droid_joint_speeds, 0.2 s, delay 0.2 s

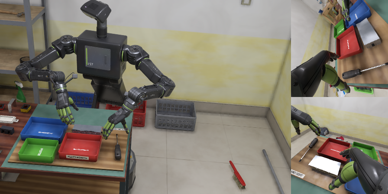R joints 68 33 -68 108 54 -64 73, 506 6 122, -9 49 -87, 99 17 -1, 96, tips 15 -12 123, 21 106 124, 4 106 125, -13 107 122, -28 104 102. L joints 69 49 -55 82 83 -69 -36, 596 267 123, 17 12 -98, -54 84 1, 96, tips 15 12 123, 21 -106 124, 4 -106 125, -13 -107 122, -28 -104 102. Torso joints 408. Base. Camera 1930 634 1165, -85 -15 -51, -22 97 7

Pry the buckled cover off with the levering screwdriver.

[-0.01, 0.01, 0.00, -0.06, 0.04, 0.04, -0.06, 0.00, 0.000, 0.000, 0.000, 0.000, 0.000, 0.000, 0.000, 0.000, 0.000, 0.000, 0.000, 0.000, 0.000, 0.000, 0.000, 0.02, -0.06, -0.02, -0.07, -0.02, -0.01, -0.01, 0.00, 0.000, 0.000, 0.000, 0.000, 0.000, 0.000, 0.000, 0.000, 0.000, 0.000, 0.000, 0.000, 0.000, 0.000, 0.000, 0.000, -0.003, 0.004, 0.01]
